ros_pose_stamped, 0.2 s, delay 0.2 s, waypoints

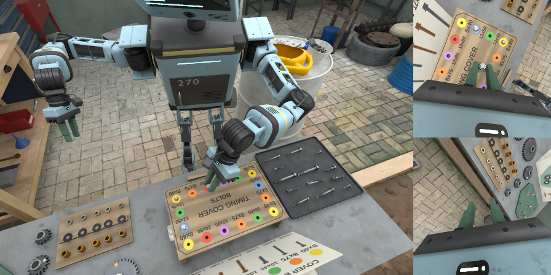R 344 -498 267, 43 0 -90, 89 -16 42, 33. L 579 -8 228, 23 -40 -89, -91 -42 -4, 19. Base. Camera 886 -35 838, -64 5 -77, 10 99 -2
right_pose: {position: {x: 0.3438, y: -0.4976, z: 0.2667}, orientation: {x: 0.744, y: 0.632, z: 0.167, w: 0.140}}
right_gripper: {position: 0.0329}
left_pose: {position: {x: 0.5789, y: -0.0076, z: 0.2276}, orientation: {x: 0.816, y: -0.528, z: 0.209, w: 0.110}}
left_gripper: {position: 0.0187}
base: {forward: 0.0000, left: 0.0000, turn_left: 0.000}

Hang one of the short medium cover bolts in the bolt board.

right_pose: {position: {x: 0.3439, y: -0.4981, z: 0.2663}, orientation: {x: 0.743, y: 0.634, z: 0.166, w: 0.136}}
left_pose: {position: {x: 0.5956, y: -0.0595, z: 0.2170}, orientation: {x: 0.812, y: -0.508, z: 0.251, w: 0.139}}
left_gripper: {position: 0.0001}
base: {forward: 0.0001, left: 0.0004, turn_left: 0.000}
